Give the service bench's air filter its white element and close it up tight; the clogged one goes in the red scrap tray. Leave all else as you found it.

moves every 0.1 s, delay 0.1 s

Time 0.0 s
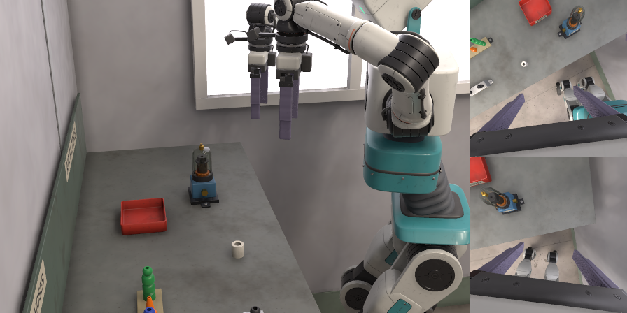C523 R516641660500600500521500598128e558584721 L528620569500600500521500598128e575570512

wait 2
L499500499501499500500
L498500499504497500500
L498500498506494500500e506508492
L497499497508492500500
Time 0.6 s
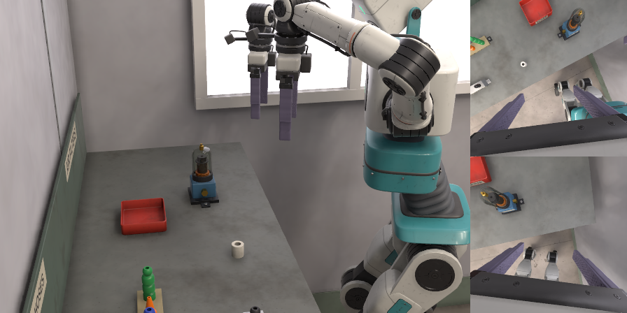C523 R516641660500600500521500598128e558584721 L527620568500600504517496598128e575571511

L495499497510491500500e509513488
L494500497513490500500e511517487
L493500498515488500500e511522485
L491499499517487499500e508527484
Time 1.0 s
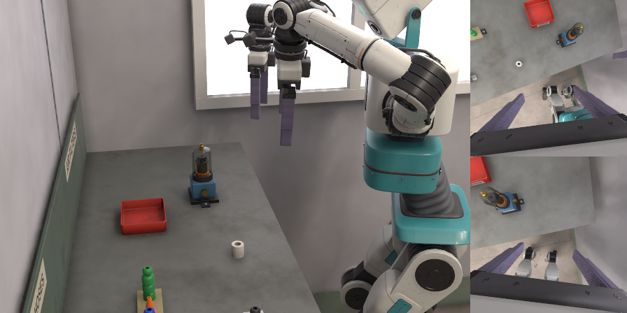C523 R516641660500600500521500598128e558584721 L525620567499598521503479598128e579577506

L489499501519487498500e507529485
L488500503521487497500e505533486
L486500506523488496500e502537487
L484499510524489494500e498540489
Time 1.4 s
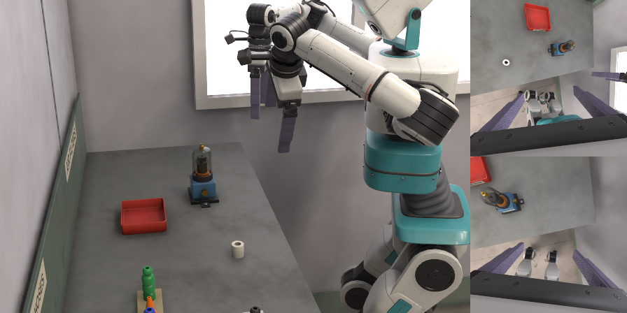C523 R516641660500600500521500598128e558584721 L520620568495587550482450585128e582590499

L483498515525490493500e491542493
L482497520525492492500e486543496
L481495525524494490500e481543502
L481495531523497489500e474540506
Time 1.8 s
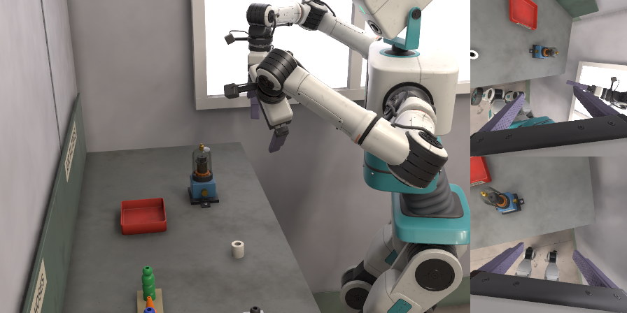C523 R516641660500600500521500598128e558584722 L513619575496562578465426557128e578609496

L480495535521500490500e470537511
L480496539517503492500e465531516
L481500541512506494500e460522521
L483506542506509499500e458517526
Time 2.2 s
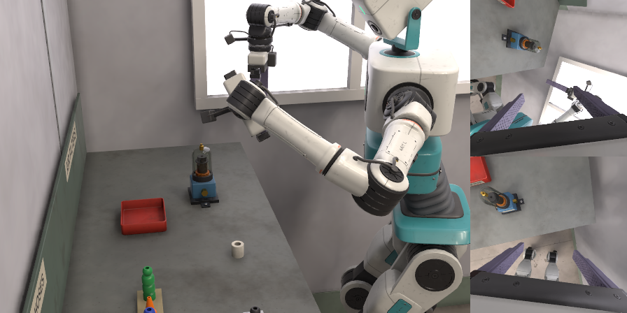C523 R516641660500600500521500598128e558584721 L504617592505537593453419535128e564625501

L484513542500512504500e457510530
L485521541495514509500e458500532
L486526538490515514500e460492534
L487529534486517517500e463486536
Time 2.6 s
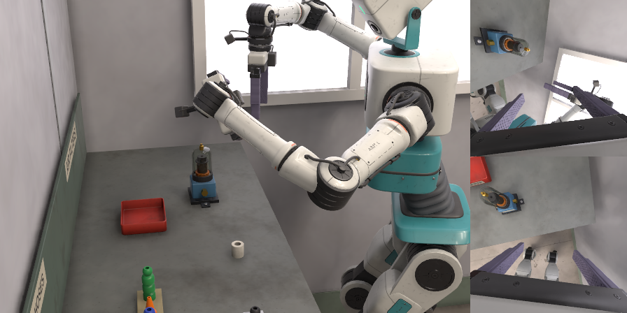C523 R516641660500600500521500598128e558584721 L498624610521541589468417545128e545630515

L487530528483518519500e466479537
L487528522481518520500e470476538
L487523516480517519500e475472537
Re500500500 L486517510479516518500e481469535
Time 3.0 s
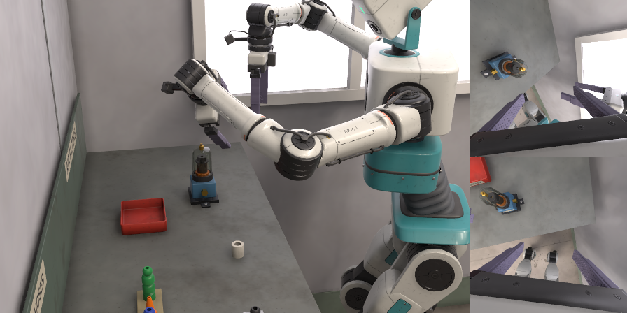C523 R516641660500600500521500598128e558584721 L492636622528568567508428569128e529621532

L485512504479515517500e486468533
L484506499479514516500e490469532
L484500495480512515500e493470530
L484496493482510513500e496472527
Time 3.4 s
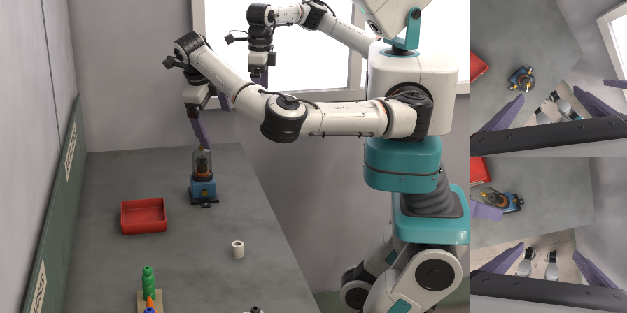C523 R516641660500600500521500598128e558584721 L485641623519591536540459582128e523607548

L485493491483509511500e500473523
L487490490485507510500
L489489491487505508500
L491490493489504507500
